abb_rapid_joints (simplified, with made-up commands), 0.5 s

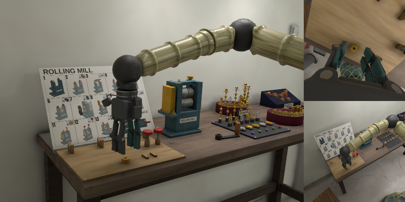R joints 107 30 68 95 104 76 -101, 785 -69 59, 0 0 -100, -33 -94 1, 50. Torso joints 541. Base. Camera 369 740 400, 37 -90 -22, -92 -39 4
MoveAbsJ [106.7,30.2,67.7,94.6,103.7,75.9,-100.7], v10, fine, tool0;
g_MoveTo 50.1;
Set_torso [541.1];
Set_base [0.0,0.0,0.0];

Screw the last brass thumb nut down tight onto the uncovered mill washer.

MoveAbsJ [106.0,30.1,67.3,94.4,103.2,75.2,-100.7], v20, fine, tool0;
g_MoveTo 36.1;
